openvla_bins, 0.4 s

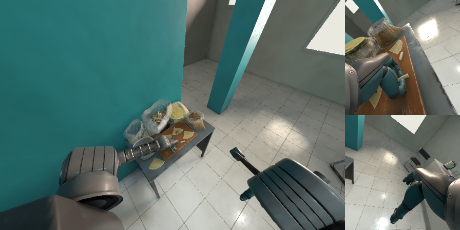R 252 212 331, 0 71 70, 94 -24 25, 96, tips 15 -12 123, 21 106 124, 4 106 125, -13 107 122. L 13 271 948, 1 71 70, -60 57 -57, 1, tips 17 -34 106, 19 -56 108, 7 -44 70, -10 -41 62. Base. Camera 868, 0 -71 -70

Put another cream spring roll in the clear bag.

128 128 128 128 128 128 255 128 128 128 128 128 128 128 128 128 128 128 128 128 116 117 128 128 128 0 129 128 128 128 128 128 128 128 128 128 128 128 128 128 128
